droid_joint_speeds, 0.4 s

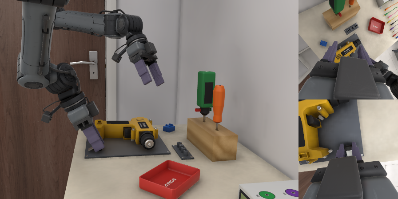R joints 2 28 -104 86 56 -51 56, 124 -113 19, 46 0 -89, 0 -100 0, 25. L joints -20 11 -30 112 -23 -54 15, 298 -16 186, 31 -48 -82, -67 -72 17, 66. Torso joints 702. Base. Camera 126 -878 297, 18 96 -19, 98 -18 2

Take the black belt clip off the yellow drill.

[0.00, 0.00, 0.00, 0.00, 0.00, 0.00, 0.00, 1.00, 1.07, 0.14, -1.39, -0.13, 2.02, -0.97, 0.51, 0.30, 0.000, 0.000, 0.000, 0.000]
